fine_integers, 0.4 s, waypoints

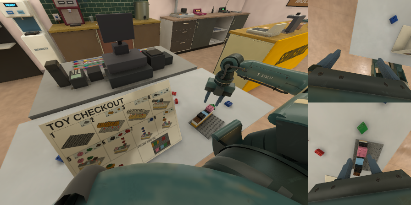R 309 -493 113, 0 0 -100, -83 -56 0, 45. L 261 400 248, 0 0 -100, 0 -100 0, 110. Base. Head -29 45. Camera 101 -39 503, 62 -34 -70, -48 -88 0
30901,-49286,11260,-27678,14783,43,4482,26092,39966,24753,-31391,-3,-36,11000,0,0,0,-4990,7796

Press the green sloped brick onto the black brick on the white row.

32962,-57785,9150,-29950,9395,-46,4533,26102,39970,24752,-31388,-4,-33,11000,5,6,2,-4971,7794
